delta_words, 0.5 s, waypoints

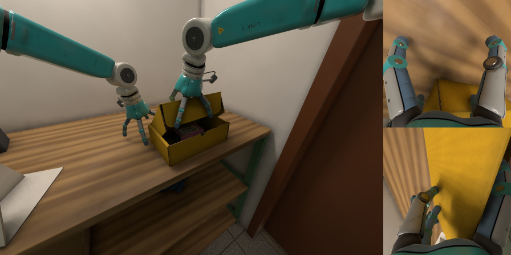R -26 163 414, -22 93 29, -21 24 -95, 109, tips 0 -29 130, 92 0 111, 0 93 111, -28 0 125. L -179 259 441, 14 98 17, -25 -13 96, 126, tips 0 85 116, 84 0 116, 0 -85 116, -84 0 116. Base. Head -2 29. Camera 1147, 0 49 87, 100 0 0

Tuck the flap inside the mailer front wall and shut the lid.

R left 1 down 4 near 2 tipnear 3 tipright 2 close 16t500516494i499500500m500499501r510500499 L right 0t500500501i500500500m500500500r499500500 B500500500 E501500
